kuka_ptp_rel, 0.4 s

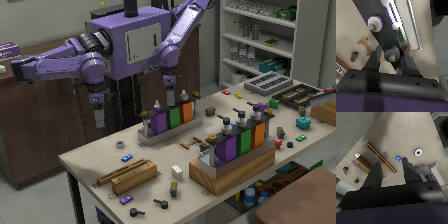R joints 147 92 44 117 -42 -126 13, 400 -420 201, 0 0 -100, -84 54 0, 50. L joints 129 -3 58 98 -30 -69 147, 390 -79 155, 0 0 -100, -77 63 0, 47. Torso joints 736. Base. Camera 1576 -1066 926, -68 56 -47, 65 76 -5

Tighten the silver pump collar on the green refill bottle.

R: PTP_REL {A1 0.02, A2 0.11, A3 0.02, A4 0.02, A5 0.00, A6 -0.09, A7 0.01}
L: PTP_REL {A1 -1.97, A2 1.29, A3 1.73, A4 0.17, A5 -2.34, A6 -1.98, A7 -8.67}
L: GRIP(7.3)
